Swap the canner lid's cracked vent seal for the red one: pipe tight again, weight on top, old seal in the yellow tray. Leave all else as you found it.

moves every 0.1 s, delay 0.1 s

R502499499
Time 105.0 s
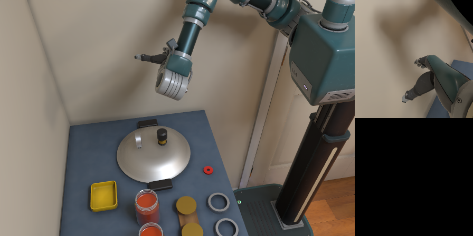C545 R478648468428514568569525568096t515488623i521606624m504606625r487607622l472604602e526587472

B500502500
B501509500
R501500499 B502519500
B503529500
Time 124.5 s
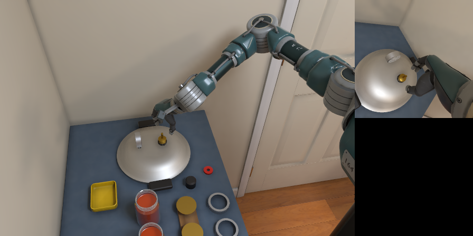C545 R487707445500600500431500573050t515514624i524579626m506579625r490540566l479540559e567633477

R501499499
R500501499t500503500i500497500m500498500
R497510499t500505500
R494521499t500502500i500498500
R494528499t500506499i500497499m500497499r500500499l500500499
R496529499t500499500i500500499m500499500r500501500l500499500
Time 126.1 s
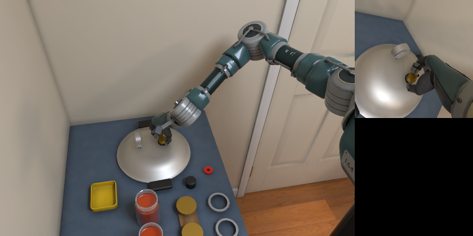C545 R485723444500600500431500572034t515522625i524572625m506571626r490540566l479539560e562637473

R501499500t500498500i500495500m500495500
Rt500507498i499498499m500495498r500500499
Rt502522493i498492497m499489495r500500497l500501498
Rt503536486i498486494m499485492l501500497
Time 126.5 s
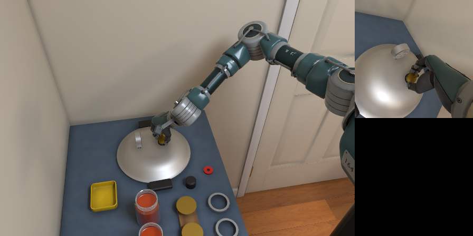C545 R484723445500600500431500572025t515524625i524564626m507564626r490540566l479539560e562637473

R501499499501497500500t504538484i498484494m499483491r500500497l501500497
R501499500501491500500m499481491r500500497l501500497
R501499500500484500500t505534486i498486495m499483492r500500497
R501499500499480500500r500500497l500500498
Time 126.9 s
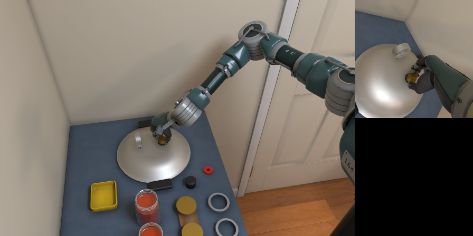C545 R485723444500600501425500566021t515527624i524563625m506564625r490540562l479539556e564637475

R501499500500475501500t503536484i497484494m500482491r500500497l500500498
R500499499500469501500l500501498
R500498499500466501500t498536485i497483494m500483492r500501497l500501498
R500499498499465500500t496535485i498482494e514493507
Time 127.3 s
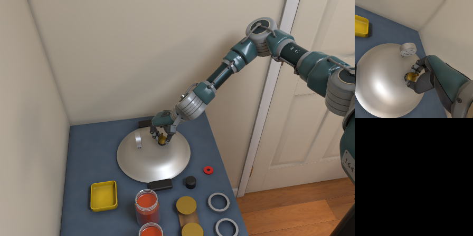C545 R485723445500600501408500539020t521528624i523565625m505563625r491540559l479539553e569636478

R500499498499466500500
R501499499500468500500t497535485r499501499l500501499
R501499499500471501500
R501499499500475501500
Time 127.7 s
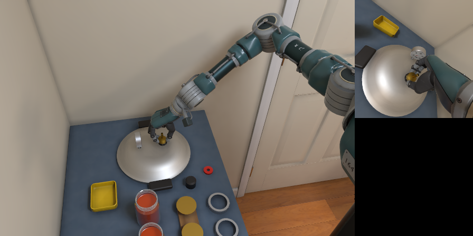C545 R485723445501600500400501492020t518528624i524564625m504562625r490541557l479540552e574634480

R501499499500477501500t498535485r500502499l500501499
R500499499500477500500
R500499499500476500500
R500498499500474500500
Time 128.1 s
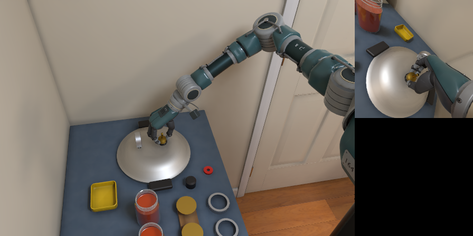C545 R485723445500600500409500458020t517528624i525564625m504562625r490543556l478542551e574633480

R500498499500472500500
R500498499500471500500t497534485e489513494
R500498499500466500500
R500498499500456500500
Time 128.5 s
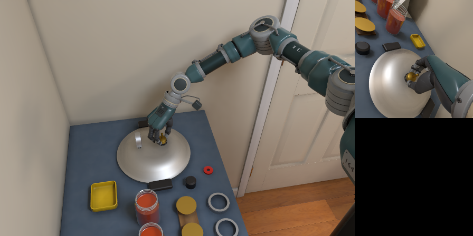C545 R485723445500600500435500424020t516528624i525564625m504563625r490543556l478542551e569638477

R500498499500447501500
R500498499500444501500
R500498499501443500500
R500498499501443500500
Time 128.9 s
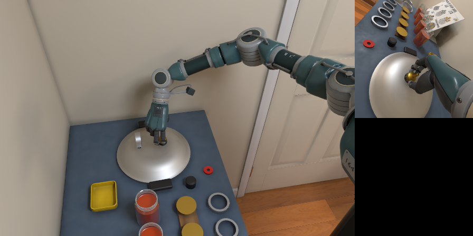C545 R485723445499600500493500400019t513529624i525565625m504563625r490543556l478542551e558643470

R500498499501443500500t502532487i495481493e451508454
R501498500501443500500
R500498500502452499500
R501498500502472499500i497478492m501482491
